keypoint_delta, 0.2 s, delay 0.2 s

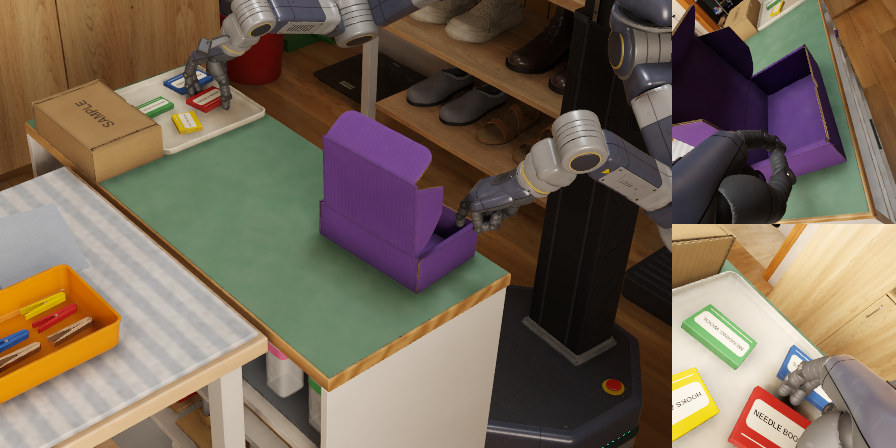R -233 1096 1904, 0 100 0, -76 0 65, 71, tips 15 3 125, 23 90 125, 6 89 125, -10 40 66, -21 39 60. L 257 1015 1346, 3 100 -2, 89 -3 -46, 0, tips 33 -78 94, 29 -110 121, 5 -41 63, -10 -38 59, -22 -37 55. Base. Camera 1954, 1 59 80, 100 -1 0

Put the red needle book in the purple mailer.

R500502500492499508510500491t499507500i500492500m500494500r500500500l500500500 L500500500t500500500i500500500m500500500r500500500l500500500 B500500500
